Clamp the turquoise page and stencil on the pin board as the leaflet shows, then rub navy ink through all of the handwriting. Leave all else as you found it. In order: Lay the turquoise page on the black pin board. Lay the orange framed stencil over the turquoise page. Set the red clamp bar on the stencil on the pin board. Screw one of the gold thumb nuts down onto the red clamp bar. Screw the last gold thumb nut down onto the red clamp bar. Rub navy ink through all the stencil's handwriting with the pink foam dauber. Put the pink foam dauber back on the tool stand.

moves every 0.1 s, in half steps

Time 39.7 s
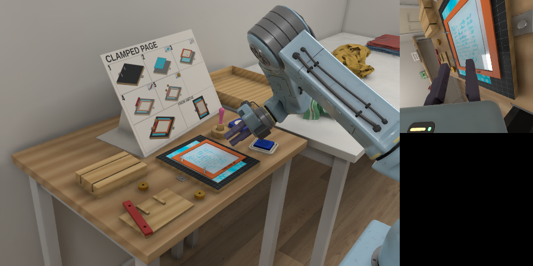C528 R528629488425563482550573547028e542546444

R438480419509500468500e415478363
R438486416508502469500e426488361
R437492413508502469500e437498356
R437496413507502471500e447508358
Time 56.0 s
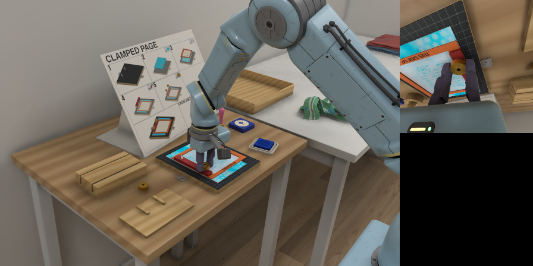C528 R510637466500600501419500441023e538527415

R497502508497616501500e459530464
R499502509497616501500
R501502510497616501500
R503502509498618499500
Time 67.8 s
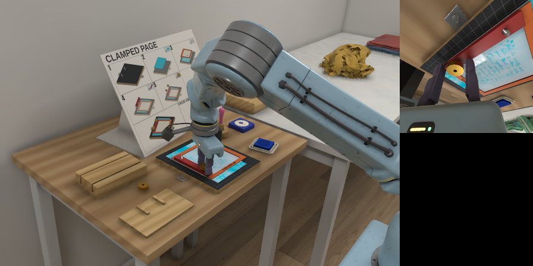C528 R510637472500600500453500588036e521545402

R486498488500384500500
R488500485500384500500
R491500485500384500500
R497500483502382501500
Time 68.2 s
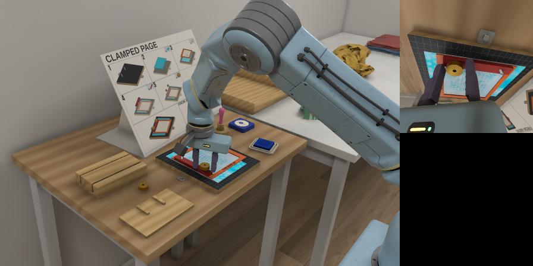C528 R508637469500600500402500519036e528536407

R500500481502384501500
R505500482501382498500e532468524
R508500484501384498500e531472525
R510500485500386500500e535474530
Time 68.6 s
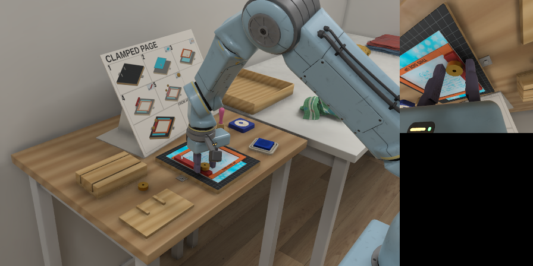C528 R509637465500600500423500436036e535529413

R515498488500384500500
R515500491500384500500
R518500495500384500500
R519500500500386500500
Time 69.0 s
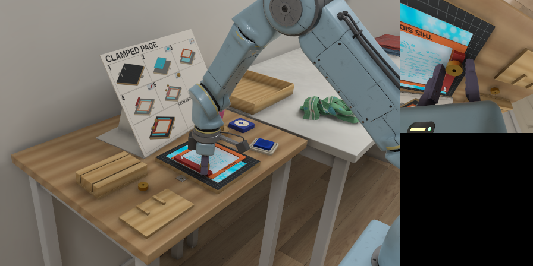C528 R513637464500600500501500400036e544524421

R518500502500386500500
R517500507500384500500
R515498510502384501500e535494537
R513500513502382501500e532498538
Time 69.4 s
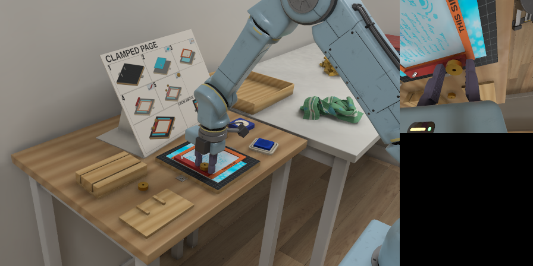C528 R516637465500600500570500428036e553522430

R509500515500382500500e535504542
R507500519500384500500e534508544
R502500518500392500500
R495500508500434500500
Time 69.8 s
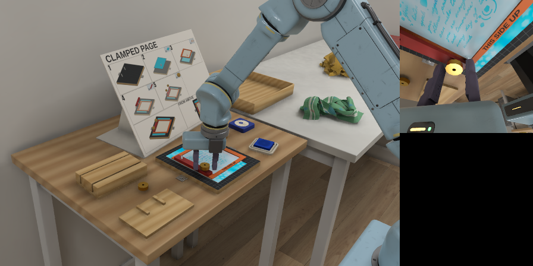C528 R517637469500600500599500514036e560523439

R489502502500476500464
hold
hold
hold
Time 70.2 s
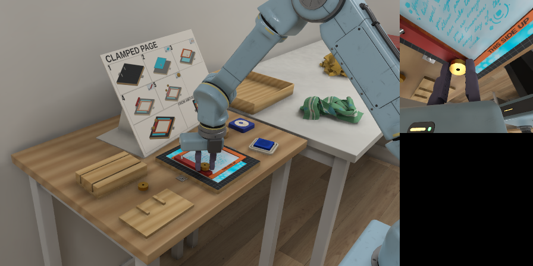C528 R515637468500600500598500518024e560524440

hold
hold
R503500499500510500500
R502500494500550500500
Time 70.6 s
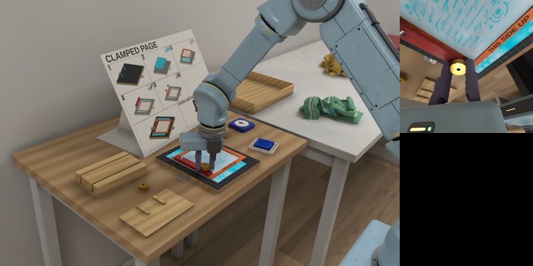C528 R515637468500600500599500511023e559524440

R502500489500594500500
R499500487498616499500
R498500489498618499500
R495500490500620500500e463498454
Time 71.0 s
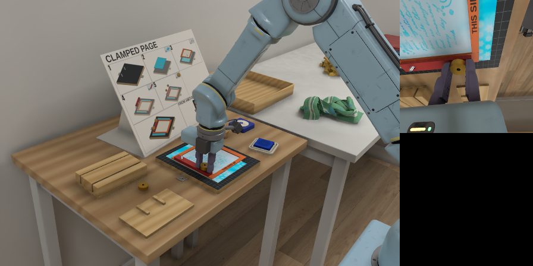C528 R514637466500600500574500433023e554523433

R492500490500620500500e460502452
R491500492500618500500e462506456
R490500493498618499500e463508459
R489500498498618499500e461512460
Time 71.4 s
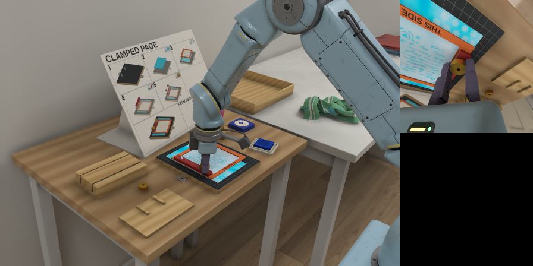C528 R512637465500600500496500400023e546524424

R490500501498618499500e461516460
R489500502498618499500e461520460
R491500503498618499500e460522462
R491500506500618500500e460526462
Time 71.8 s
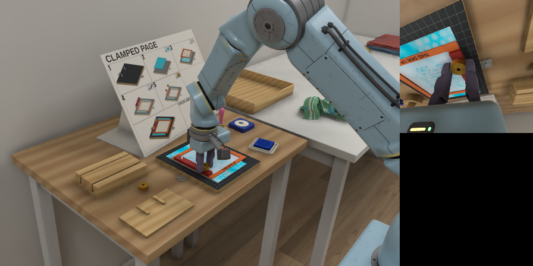C528 R510637467500600501420500440023e537528415

R495500508500618500500e461528465
R496500509499618502500e463532466
R499500509499620502500
R501502510499620502500
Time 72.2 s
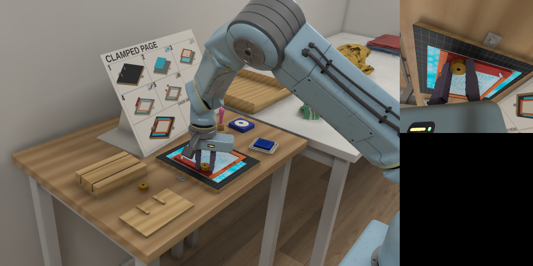C528 R510637469500600501403500525023e529534408

R503502509497618501500
R505502508499616502500
R507502507500614500500e468542469
R508502505500618500500e466546468
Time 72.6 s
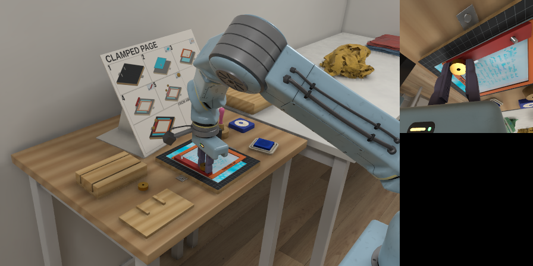C528 R511637471500600500457500590023e523543402

R511502502500618500500e469548470
R512502500499618502500e471548471
R511502498499616502500
R510502495500620500500
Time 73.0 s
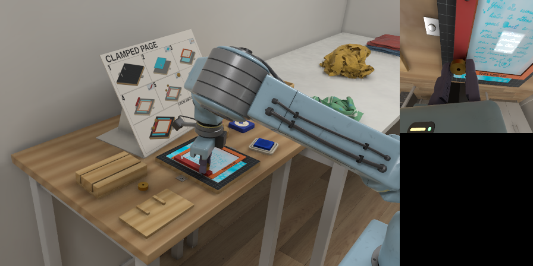C528 R514637471500600500543500590023e516553396

R509502494500616500500
R508502491500616500500
R507502490500616500500e479562474
R503502488500620500500
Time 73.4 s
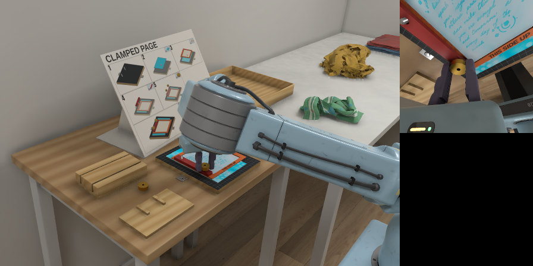C528 R515637469500600500597500524023e512564390

R503502488500610500500
R501502491500566500500
R501502496500524500500
R501502498
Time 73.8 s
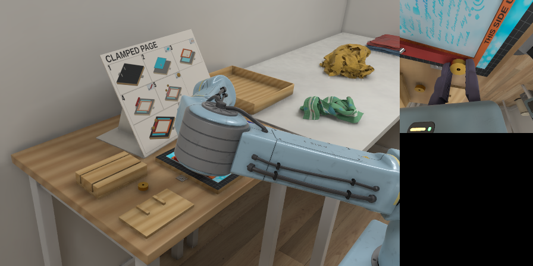C528 R515637468500600501598500482023e510572386

hold
R501502498500500500513
hold
hold
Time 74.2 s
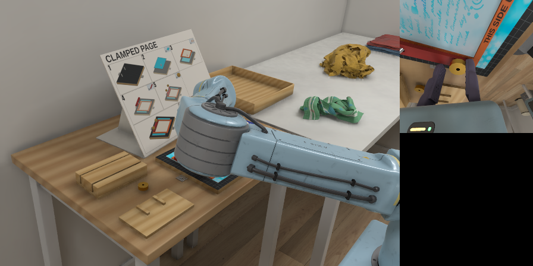C528 R515637467500600501598500482036e510572386

hold
R502500501
R507500500
R510498499500490500500
R507498507500450500500
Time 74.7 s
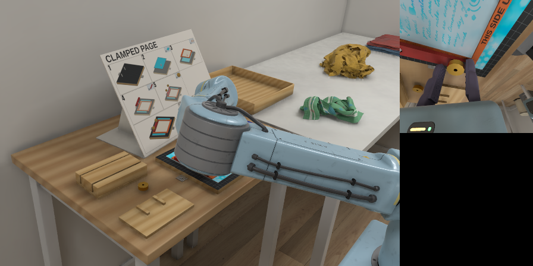C528 R517637467500600501599500485036e510571386

R502500516500408500500
R495500518500386500500
R492500516500382500500e518450531
R488498514500382500500
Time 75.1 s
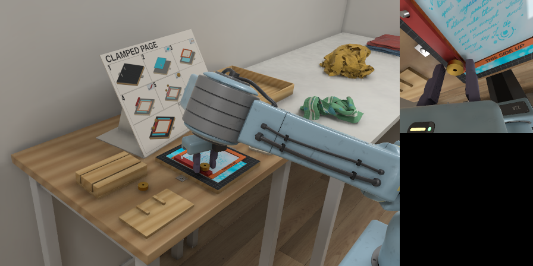C528 R516637471500600500581500558036e513560392

R485500512500382500500
R485498509500384500500
R483498503500384500500
R481498500502384501500e522460521
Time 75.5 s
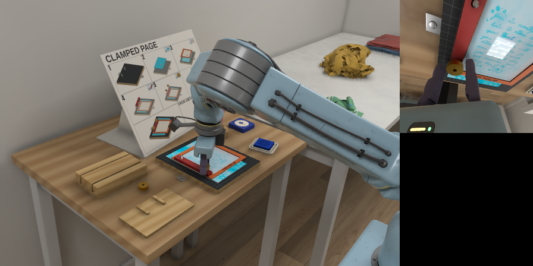C528 R513637472500600500506500600036e518549399

R482500495502380501500
R484500492501384498500
R485500490501384498500
R490500486500382500500
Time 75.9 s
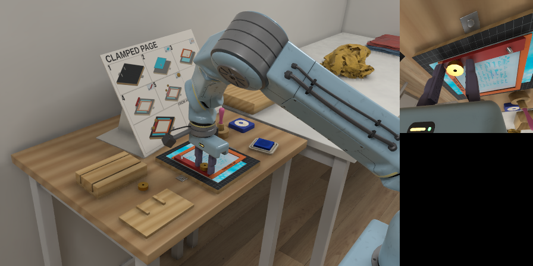C528 R509637471500600501426500568036e524541404

R492500483500382500500
R497498483500384500500
R498500482500384500500
R505500482500384500500e532470524
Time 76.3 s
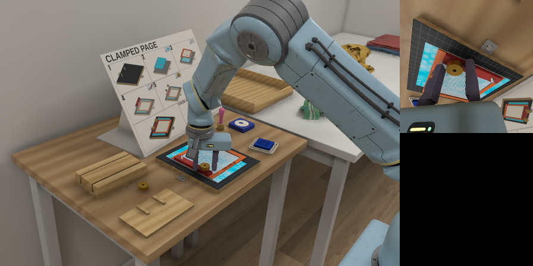C528 R508637467500600500401499486036e532532411

R509500482501382498500
R512500486503384499500
R514500490500384500500
R517500492500384500500
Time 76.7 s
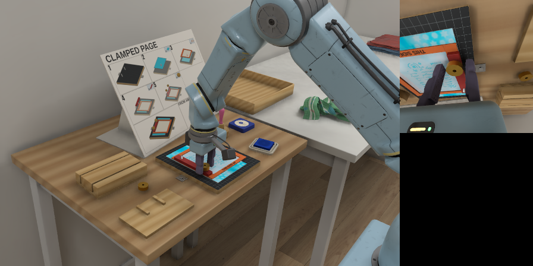C528 R510637464500600500449500414036e540526417

R518500495500384500500
R518498498500384500500
R518500502500384500500e536488536
R517500507500382500500e535492537
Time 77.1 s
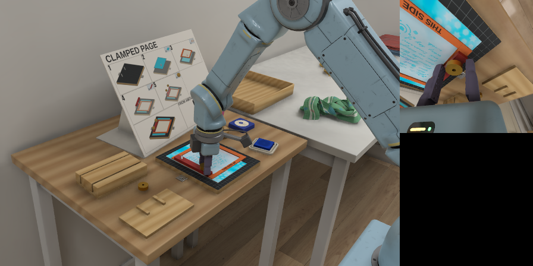C528 R513637464500600500523500403036e548523426

R517500511500382500500e537496541
R513500516500382500500
R509500515500390500500
R498500511500432500500
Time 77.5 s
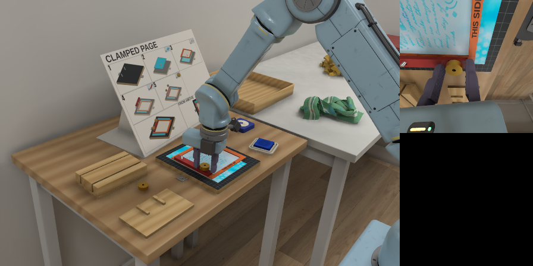C528 R517637466500600500594500465036e556522435

R491500506499476502464
hold
R499500502500500500500
hold
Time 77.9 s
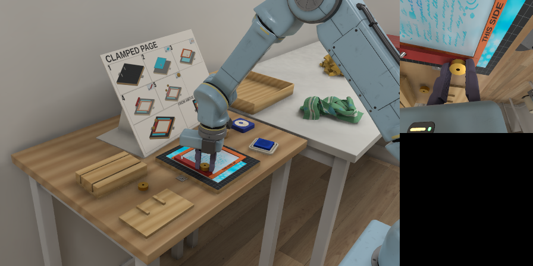C528 R515637467499600500597501476025e557523436

hold
hold
R502500497500510500500
R500502493500550500500
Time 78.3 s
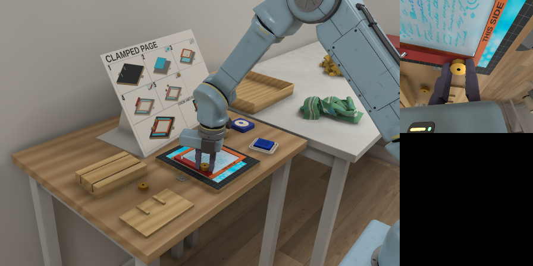C528 R515637467500600500597500475023e556523436

R498502489500594500500
R495502490500616500500
R492502490498620499500e460502455
R491502492498620499500e457506453
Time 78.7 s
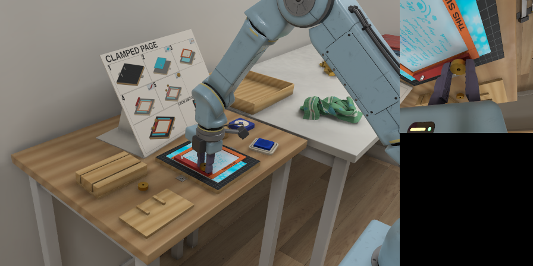C528 R514637466499600500550501414023e550523428

R490502493498620499500
R488502497498622499500
R488502500498622499500
R489502502498620499500
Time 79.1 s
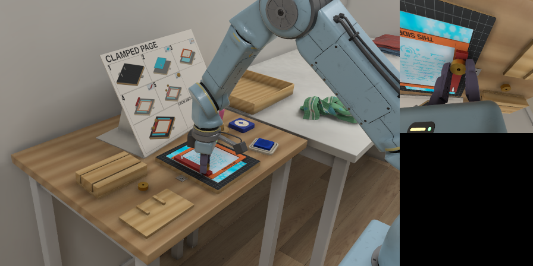C528 R511637465500600501465500407023e542525420

R490502505498618499500
R491502506498618499500e459528461
R492502509499620502500e459530461
R496502509499622502500e459532464
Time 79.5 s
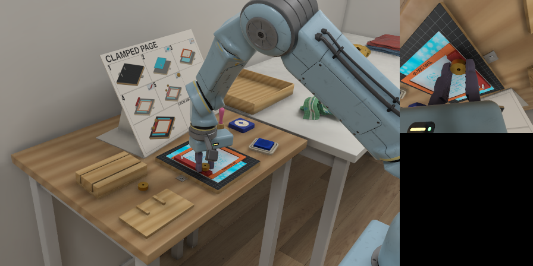C528 R510637467500600500410500457023e533531412

R498502511500620500500
R501502510500618500500
R502502511499620502500
R506502509499618502500
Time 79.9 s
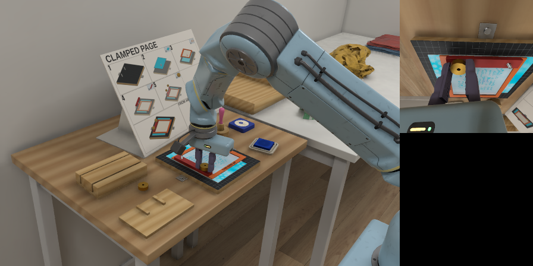C528 R510637470500600500416500554023e526538405

R507502507499618502500e466546471
R510502507500618500500
R512502503500618500500
R512502500500618500500
